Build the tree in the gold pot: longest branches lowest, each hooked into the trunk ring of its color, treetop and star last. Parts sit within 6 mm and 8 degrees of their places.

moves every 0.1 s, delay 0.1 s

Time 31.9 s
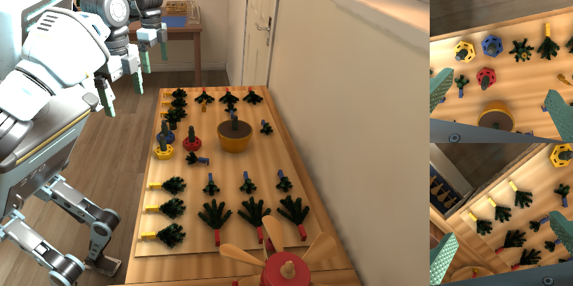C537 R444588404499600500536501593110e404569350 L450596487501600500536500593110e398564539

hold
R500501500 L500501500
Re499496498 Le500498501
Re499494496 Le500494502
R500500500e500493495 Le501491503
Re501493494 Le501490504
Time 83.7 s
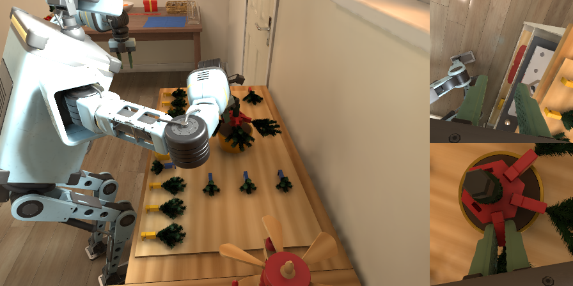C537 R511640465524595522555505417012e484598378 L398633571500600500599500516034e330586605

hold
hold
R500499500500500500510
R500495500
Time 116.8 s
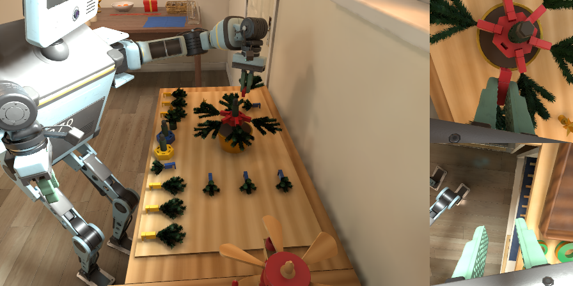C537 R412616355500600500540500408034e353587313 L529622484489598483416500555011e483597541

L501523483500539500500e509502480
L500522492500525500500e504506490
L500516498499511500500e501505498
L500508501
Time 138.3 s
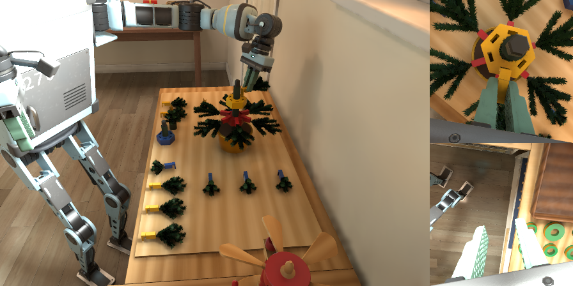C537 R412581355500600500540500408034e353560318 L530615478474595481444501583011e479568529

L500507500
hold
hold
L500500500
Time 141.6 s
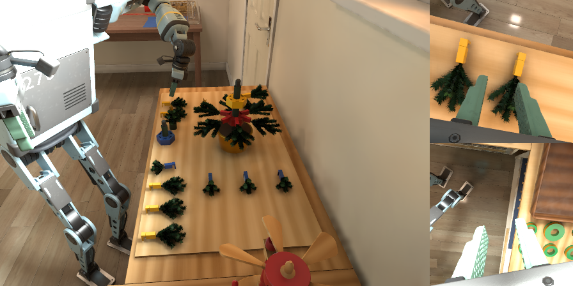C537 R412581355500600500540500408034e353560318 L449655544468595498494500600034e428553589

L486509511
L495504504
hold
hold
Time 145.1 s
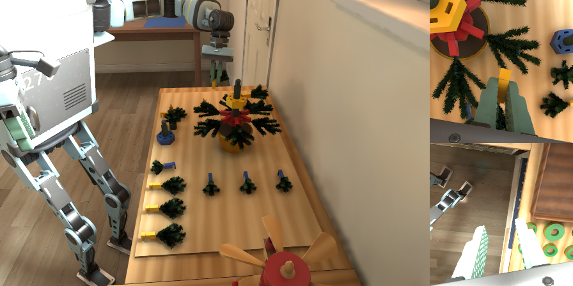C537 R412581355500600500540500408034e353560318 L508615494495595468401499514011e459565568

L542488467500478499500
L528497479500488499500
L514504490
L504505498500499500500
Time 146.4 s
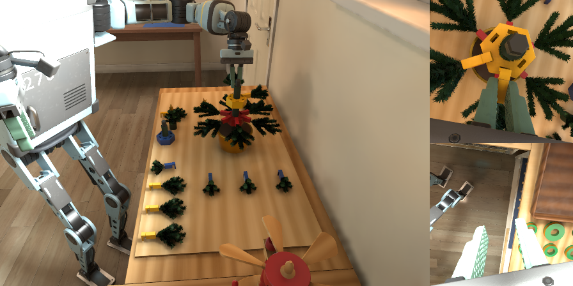C537 R412581355500600500540500408034e353560318 L520616484500594466400497493011e467568558

L499505500
L500502500
hold
hold
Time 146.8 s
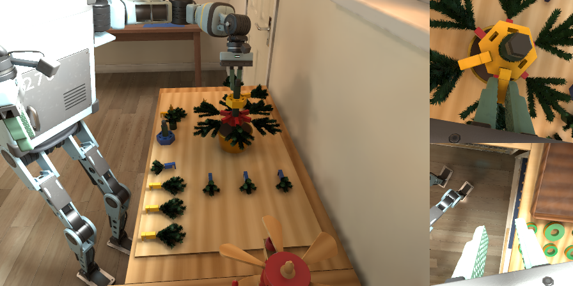C537 R412581355500600500540500408034e353560318 L520618484500594466400497493011e467569558

L500506500
L500512500
L500511500
L500505500500500500513
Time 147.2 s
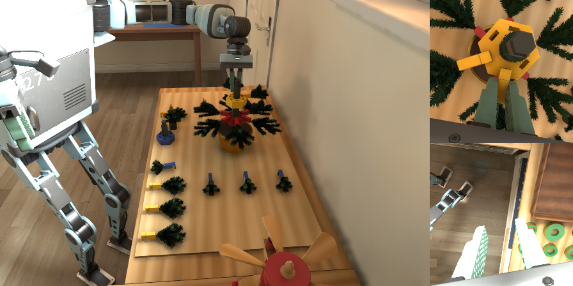C537 R412581355500600500540500408034e353560318 L520621484500594466400497494011e467570557

hold
hold
hold
L500499500500500500510
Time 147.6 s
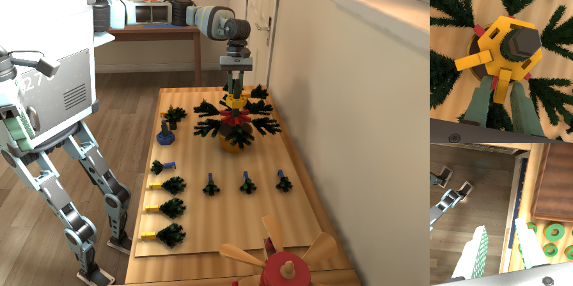C537 R412581355500600500540500408034e353560318 L520621484500594466400497494024e467570558

L500494500
L496488499500499500500
L481481495502493500500
L466478491505486500500
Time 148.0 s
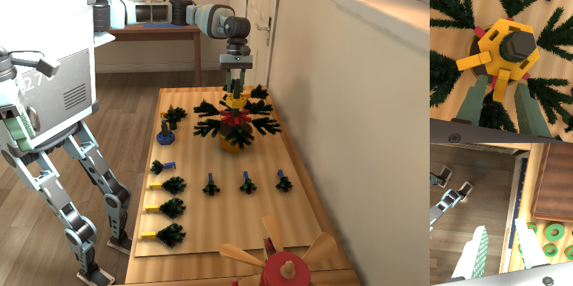C537 R412581355500600500540500408034e353560318 L520619484500594466400497493034e467569558

L460484489508478501500
L459495490510471503500
L459501491510467505500
L458503491510464506500e509497488
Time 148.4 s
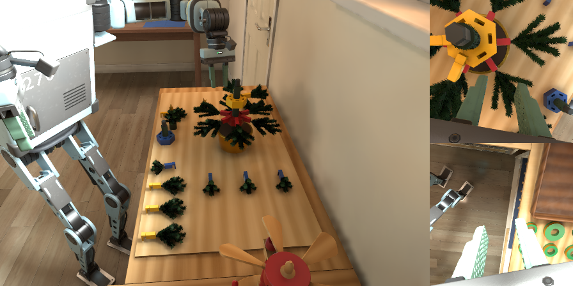C537 R412581355500600500540500408034e353560318 L504613480508597477407499463034e465566560

L456504490510463507500
L456505490509464509500
L459506491507467509500
L471504493505479506500
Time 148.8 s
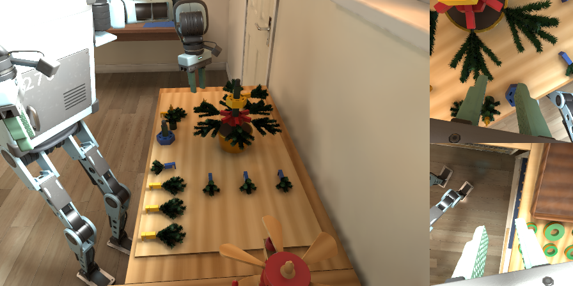C537 R412581355500600500540500408034e353560318 L482615476504600497444499417034e471567552

L483502496502491503500
L492501498
hold
hold
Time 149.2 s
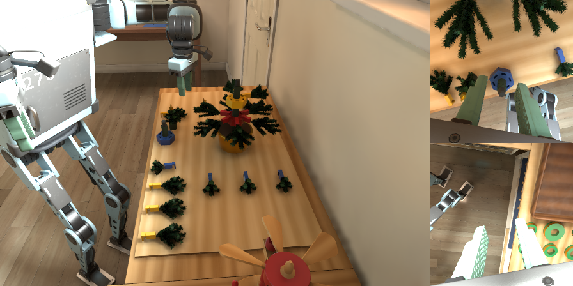C537 R412581355500600500540500408034e353560318 L476616474500600500456500410034e472567550

hold
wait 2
B500500505
B499500513
B498500522
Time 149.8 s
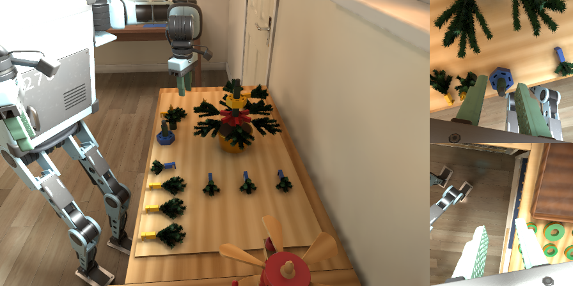C537 R413581355500600500540500409034e355560318 L476616475500600500457500410034e470567552

B498500531
B498500539
B497500547
B497500553
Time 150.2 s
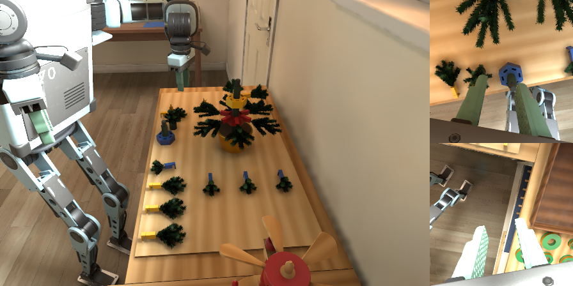C537 R422581362500600500549500413034e370560319 L473616487500600500466500406034e458567565

B496500560
B496500566
B496500571
B496500575
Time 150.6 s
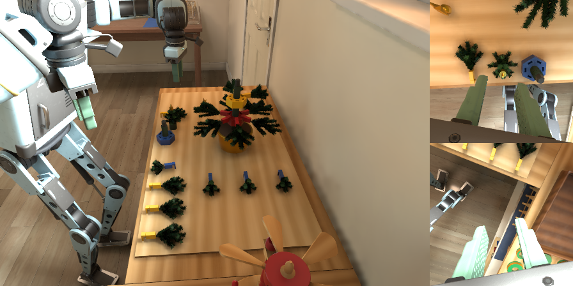C537 R438581376500600500565500424034e396560325 L464616509500600500484500401034e434567582

B495500578
B495500580
B495500581
B495500581
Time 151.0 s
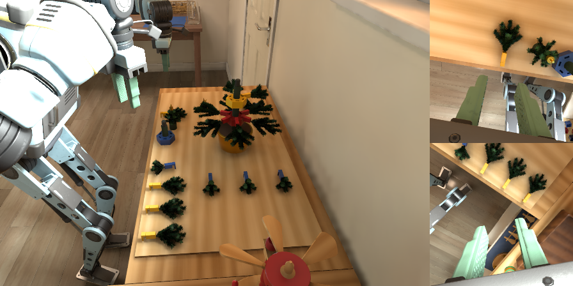C537 R454581398500600500581500441034e426560338 L448616533500600500508500400034e401567597

B495500582
B495500580
B495500578
B495500573
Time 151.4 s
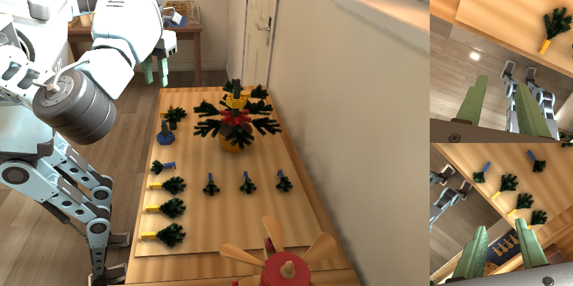C537 R464581423500600500593500463034e451560359 L426616553500600500532500405034e364567604

B496500569
B496500564
B496500558
B497500551
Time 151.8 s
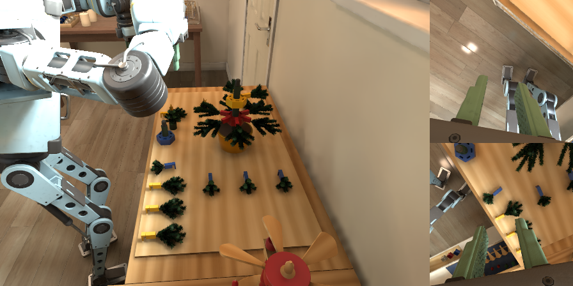C537 R468581446500600500598500483034e468560379 L404616565500600500551500414034e334567603

B498500544
B498500537
B498500528
B498500520
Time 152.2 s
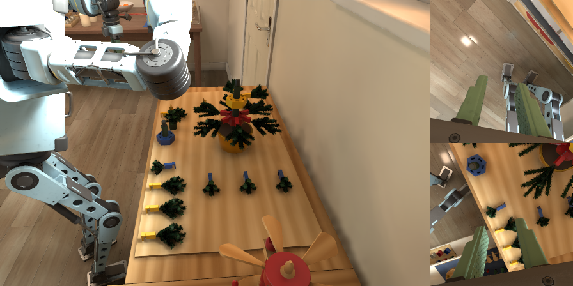C537 R468581460500600500600500495034e476560392 L389616570500600500561500421034e317567599

L500500500 B499500511
hold
hold
R500502502500496500500 B500500500
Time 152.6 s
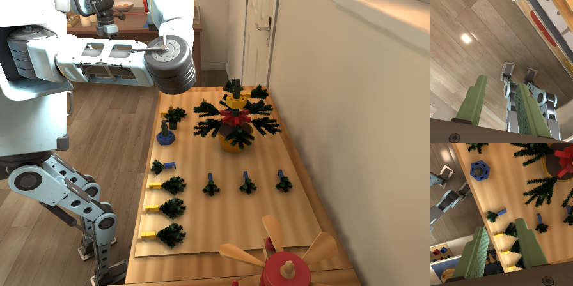C537 R468581463500600500600500498034e477560395 L386616571500600500564500423034e315567599

R498505505501491500500e500497500
R493517516503482500500e500494502
R489529528504473501500e502495509
R486540538504469501500e504502521
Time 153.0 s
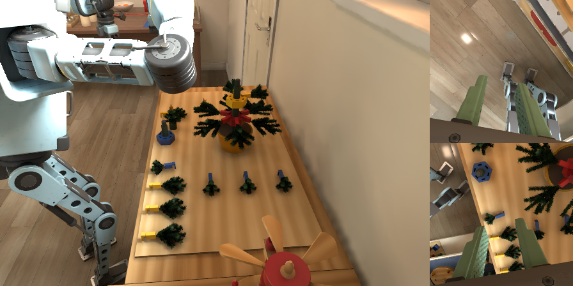C537 R466586468500600503598500518034e477558397 L386616571500600500564500423034e315567599

R485546543504469501500e504514530
R483548545504469502500e503522536
R482550545504470503500e501526539
R482552544503471503500e498528540
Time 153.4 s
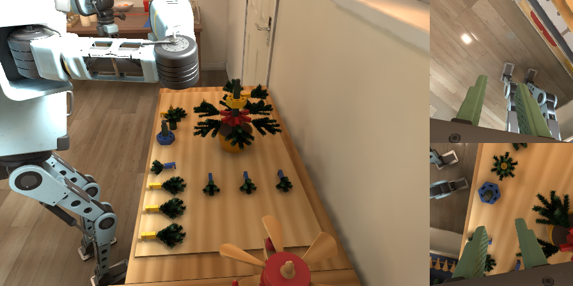C537 R460606487495600506580500561034e479566412 L386616571500600500564500423034e315568599

R482550544503472502500
R482551544503472502500
R483553543503472503500
R484553541502471503500
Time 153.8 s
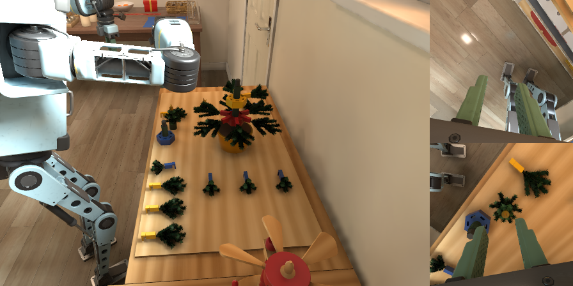C537 R453625504489599506552501585034e477575425 L386616571500600500564500423034e315567598

R484554538502470503500
R487552532501471503500
R490548524501475503500
R494534513501483502500
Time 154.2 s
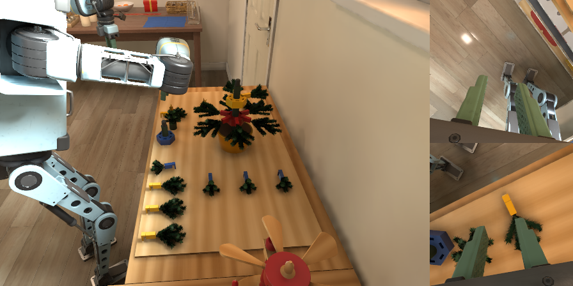C537 R447650521481598501506501600034e468588446 L386616571500600500564500423034e315567598

R498520504500492501500
hold
R500503500
hold
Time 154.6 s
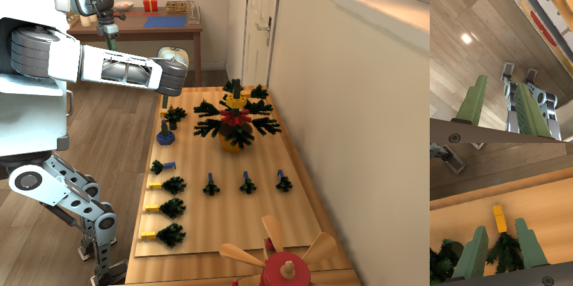C537 R446658523479598498494500600034e466591449 L386616571500600500564500423034e315567598

hold
R499507499
R499515498501499500500
R499522498
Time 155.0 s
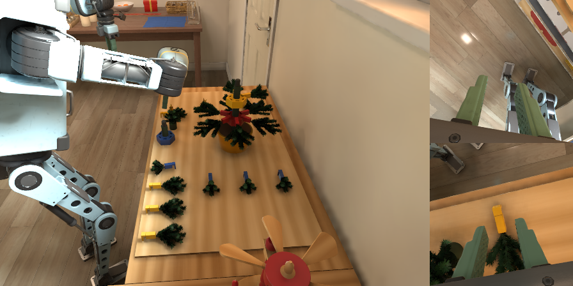C537 R445660523479598499495500600034e465592448 L386616571500600500564500423034e315567598

R500524499500499500500
R500518499
R501509500500500500466
R500504500
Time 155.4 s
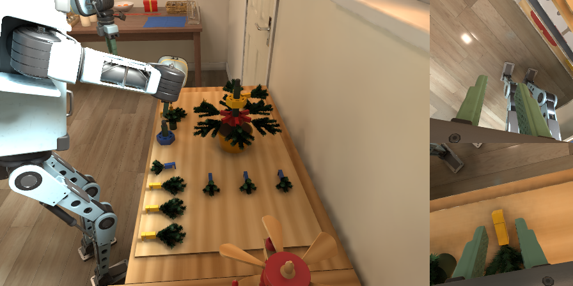C537 R445668523479598499493500600034e463595449 L386616571500600500564500423034e315567598

hold
hold
R500499500
R500494500
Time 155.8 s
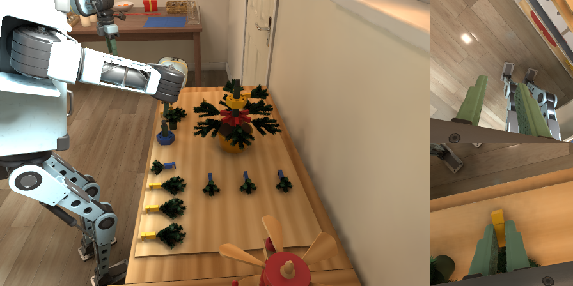C537 R445669523479598499493500600011e463596449 L386616571500600500564500423034e315567598

R500485500
R502466499500503500500
R505448497500508500500
R512439493500521500500
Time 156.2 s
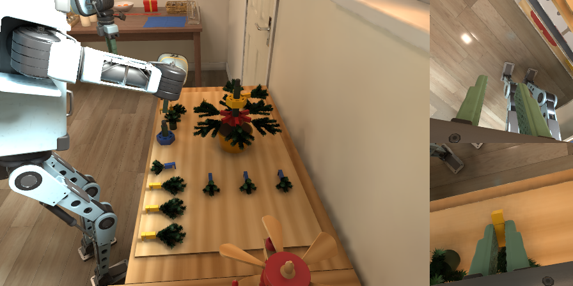C537 R445662522479598499495500600011e465593448 L386616571500600500564500423034e315567599

R518442488499533501500
R525449485500542501500
R529458482500546501500
R531466480500547501500
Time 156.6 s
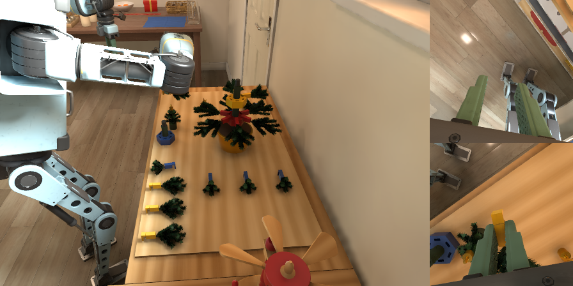C537 R455635516482598510547499588011e475580432 L386616571500600500564500423034e314567598

R533471480499548501500
R535476479499548500500e508485468
R536479478500548500500
R535482477500549500500
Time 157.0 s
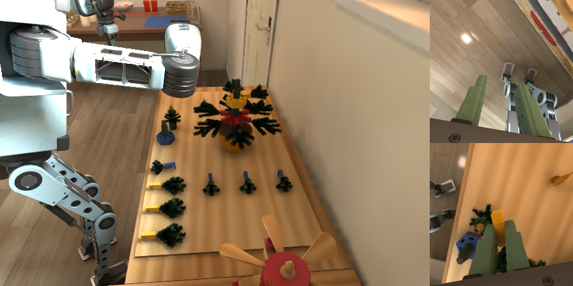C537 R469623507493598519593500536011e478575418 L386616571500600500564500423034e314567599

R536483476500549500500
R536486476500549501500
R536488476499549501500
R534490476499549500500
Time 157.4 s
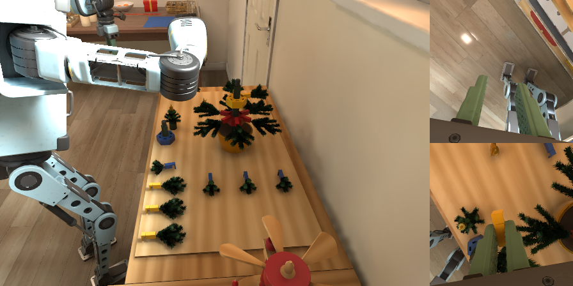C537 R482616497505598521596500473011e478572410 L386616571500600500564500423034e314567599

R534491476500550500500
R532494477500550500500e500493492
R530496478499550500500
R527498479499549500500
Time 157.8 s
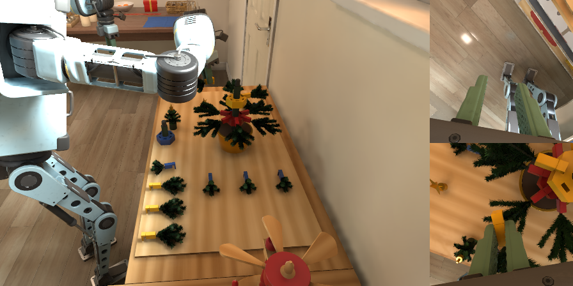C537 R498612485518598510544501410011e478569404 L386616571500600500564500423034e314567598

R524500481500549500500
R519503484500547500500
R513505488500541500500
R507506493500527500500
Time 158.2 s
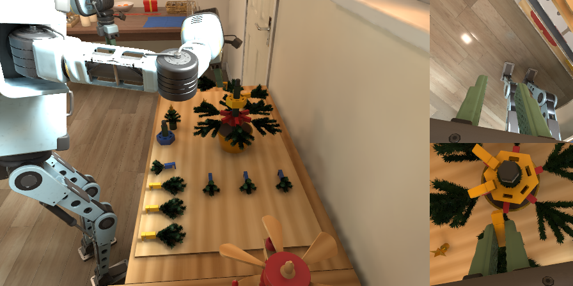C537 R507613477520598495475500403011e478570406 L386616571500600500564500423034e315567598

R503505497500515500500
R500503499
hold
R500501500500500500500
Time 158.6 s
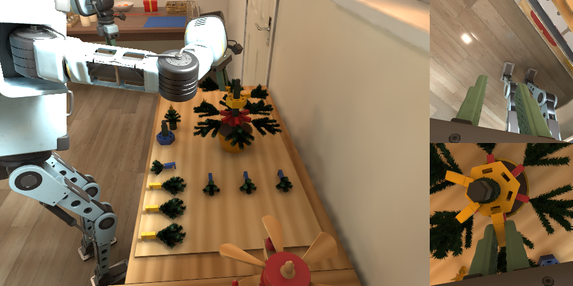C537 R508614476518598491456500410011e478571407 L386616571500600500564500423034e315567598

hold
R500500501499500500500
R502501502497501501500
R505502503495502502500
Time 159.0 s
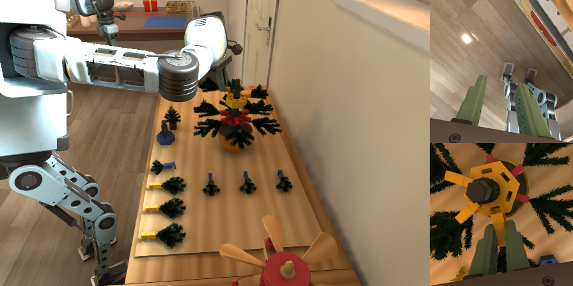C537 R509615476518598490456499410011e478571409 L386616571500600500564500423034e315567598

R504503502496502501500
R501503501
R500503499
R500503499
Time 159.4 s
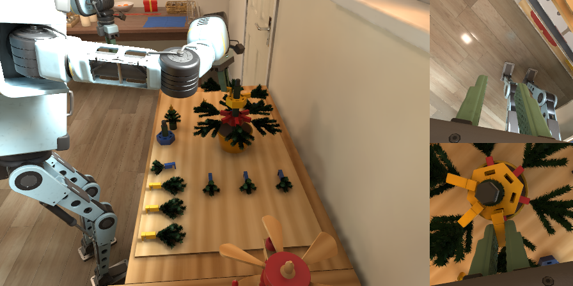C537 R510616477516598485454494412011e478571412 L386616571500600500564500423034e315567598

R500505500
R500507500
R500505500
hold
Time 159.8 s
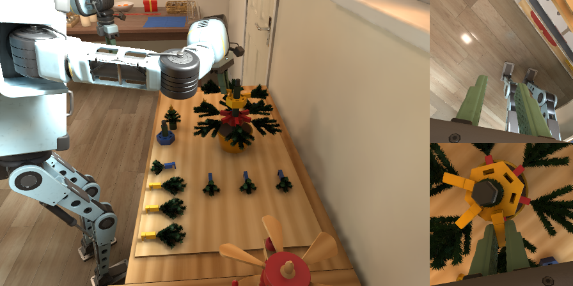C537 R510618477516598485454494412011e478572411 L386616571500600500564500423034e315567598

hold
R499507499500498500500
R499512498500496500500
R500511498
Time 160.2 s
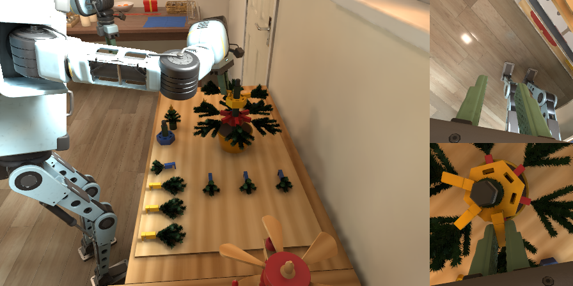C537 R510620476517598486455494411011e478573410 L386616571500600500564500423034e314567598

R500504500500499500513
R500502500
hold
R500500500
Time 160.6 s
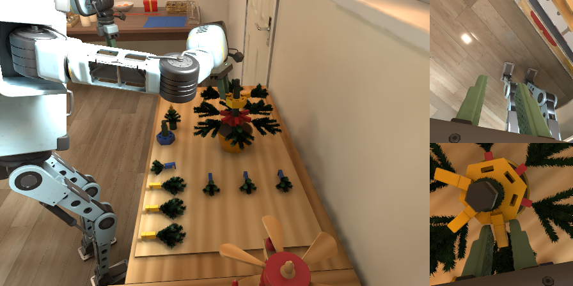C537 R510623476517598486457494410024e478574410 L386616571500600500564500423034e314567598

R500498500500500500510
R500494500
R498488497500499500500
R493478485500494501500
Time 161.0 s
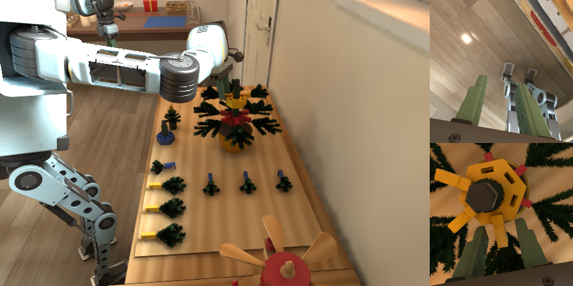C537 R510621476517598486457494410034e478573410 L386616571500600500564500423034e314567598

R488473470501486501500
R483482457501475500500
R479494450501465500500e486490433
R477503448500460500500e478490429
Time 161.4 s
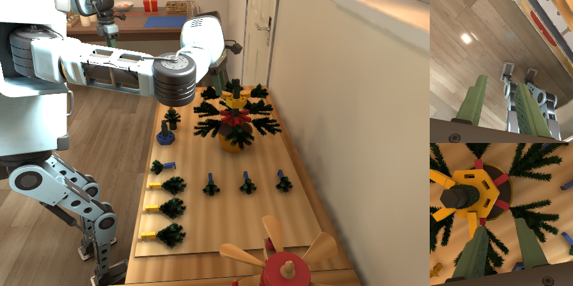C537 R503612462520598492484495401034e474568388 L386616571500600500564500423034e314567599

R477507448500459500500
R477509449500458501500
R477511450501459501500
R478512451501459501500
